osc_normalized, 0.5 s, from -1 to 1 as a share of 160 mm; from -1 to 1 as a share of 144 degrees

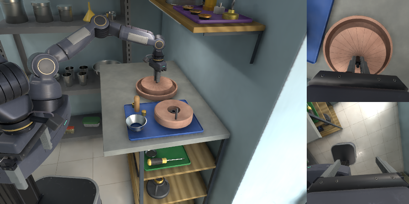R 291 -308 231, 0 0 -100, 0 -100 0, 110. L 569 469 73, 0 0 -100, -60 80 0, 13. Camera 585 -634 653, -2 83 -56, 100 5 3

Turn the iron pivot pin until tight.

[0.000, -0.002, 0.000, 0.000, 0.000, 0.000, -1.00, 0.005, 0.001, 0.000, 0.001, -0.002, -0.004, 0.49]
